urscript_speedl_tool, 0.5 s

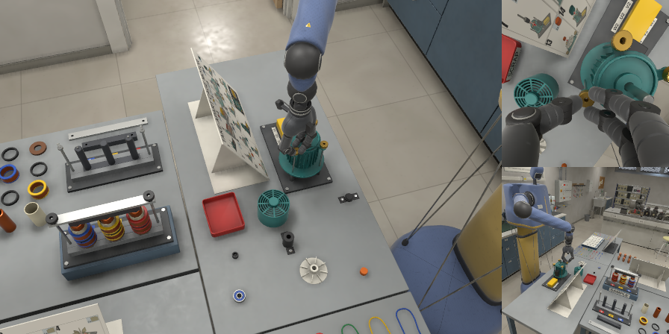R 136 1160 847, 2 100 1, 75 -2 66, 4, tips 0 -16 176, 15 14 178, -15 8 177. Base. Camera 1357, 0 83 56, 100 0 0

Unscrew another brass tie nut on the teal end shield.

speedl(in_tool([-0.003, 0.001, 0.001, -0.01, 0.03, -1.84]), a=5)
rq_move(255)
set_thumb([0.000, 0.000, 0.000])
set_index([0.000, 0.000, 0.000])
set_middle([0.000, 0.000, 0.000])
set_base([0.000, 0.000, 0.000])
